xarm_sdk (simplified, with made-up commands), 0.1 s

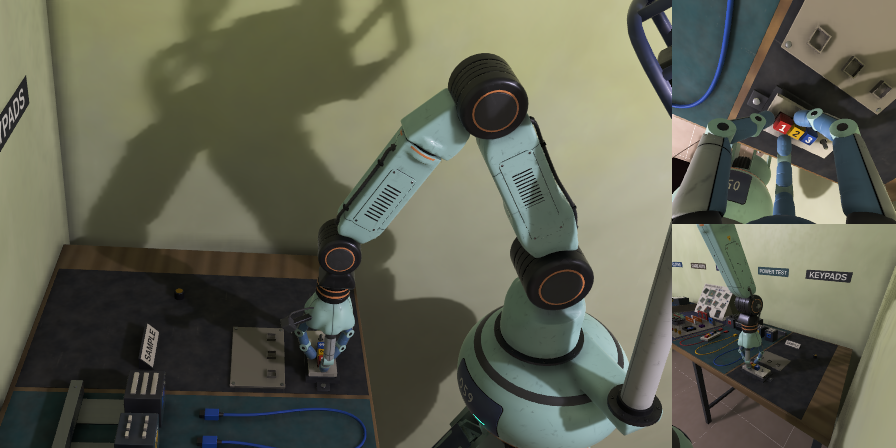R 339 -114 889, 1 0 -100, -31 -95 0, 27, tips 0 -21 146, 19 11 147, -18 11 147. Base. Camera 841 827 1883, -39 -74 -55, -91 40 11
arm.set_servo_cartesian([339.4, -114.0, 889.4, 179.9, -0.5, -17.8])
arm.set_gripper_position(162)
arm.move_thumb(0.0, -21.4, 146.5)
arm.move_index(19.1, 10.8, 146.8)
arm.move_middle(-18.3, 11.1, 146.6)
base.move(0.0, 0.0, 0.0)

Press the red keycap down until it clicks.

arm.set_servo_cartesian([339.4, -114.0, 897.4, 179.9, -0.5, -17.8])
arm.set_gripper_position(119)
arm.move_thumb(0.0, -16.3, 146.5)
arm.move_index(14.1, 7.8, 146.8)
arm.move_middle(-14.3, 8.1, 146.6)
